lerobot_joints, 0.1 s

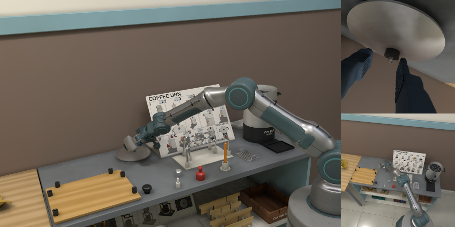R joints -42 52 69 -47 12 54, 712 553 871, 67 39 -63, -51 86 -1, 46. Torso joints 42. Base. Camera -736 950 1550, 87 -37 -33, -40 -92 -4
{"j1.pos": -41.6, "j2.pos": 51.6, "j3.pos": 69.4, "j4.pos": -47.4, "j5.pos": 12.2, "j6.pos": 53.5, "grip.pos": 51, "t1.pos": 42.5, "forward.pos": 0.0, "left.pos": 0.0, "turn_left.pos": 0.0}

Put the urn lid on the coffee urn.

{"j1.pos": -41.4, "j2.pos": 53.5, "j3.pos": 66.8, "j4.pos": -45.3, "j5.pos": 12.4, "j6.pos": 51.2, "grip.pos": 51, "t1.pos": 42.5, "forward.pos": 0.0, "left.pos": 0.0, "turn_left.pos": 0.0}
